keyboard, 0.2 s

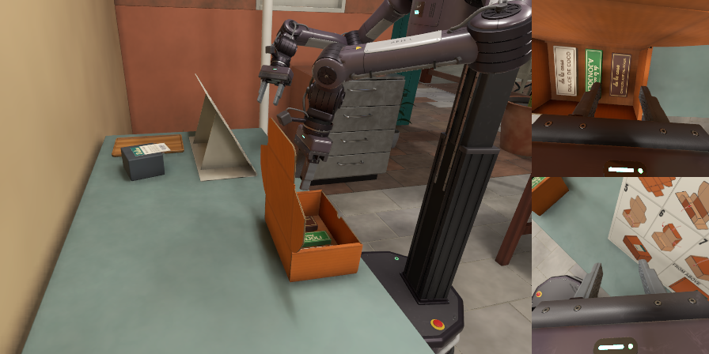R 18 312 1222, -28 79 -54, -88 1 47, 53. L 99 388 769, -20 98 -5, -22 0 97, 56. Base. Camera 1314, 2 45 89, 100 -4 0

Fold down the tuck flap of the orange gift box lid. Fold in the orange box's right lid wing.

R> a10 r4 s3 q2
